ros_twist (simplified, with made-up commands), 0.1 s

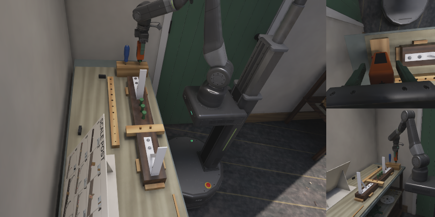R 412 -321 194, -1 0 -100, 0 100 0, 72. Base. Camera 645 829 871, -27 -67 -69, -96 21 17

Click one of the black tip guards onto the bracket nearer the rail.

twist: {linear: {x: -0.001, y: 0.001, z: 0.121}, angular: {x: 0.00, y: 0.00, z: 0.00}}
gripper: {position: 0.072}
cmd_vel: {linear: {x: 0.000, y: 0.000}, angular: {z: 0.00}}
